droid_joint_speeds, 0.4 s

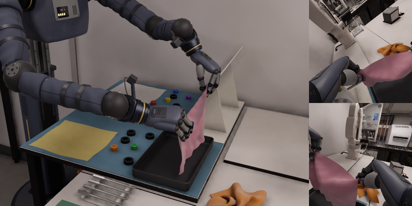R joints 47 26 -41 56 100 -30 -26, 736 -148 189, 23 63 -74, 89 17 42, 0, tips 13 44 125, 22 52 126, 4 51 126, -13 47 122, -28 49 109. L joints 61 9 -53 68 22 -79 55, 699 53 226, 1 -7 -100, -98 -18 0, 0, tips 16 -42 126, 23 -53 126, 4 -49 127, -13 -47 121, -27 -49 110. Torso joints 770. Base. Camera 1152 -938 670, -50 76 -41, 83 56 2

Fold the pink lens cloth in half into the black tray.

[0.00, 0.00, 0.00, 0.00, 0.00, 0.00, 0.00, 1.00, 0.000, 0.000, 0.000, 0.000, 0.000, 0.000, 0.000, 0.000, 0.000, 0.000, 0.000, 0.000, 0.000, 0.000, 0.000, 0.00, 0.00, 0.00, 0.00, 0.00, 0.00, 0.00, 1.00, 0.000, 0.000, 0.000, 0.000, 0.000, 0.000, 0.000, 0.000, 0.000, 0.000, 0.000, 0.000, 0.000, 0.000, 0.000, 0.000, 0.000, 0.000, 0.000]
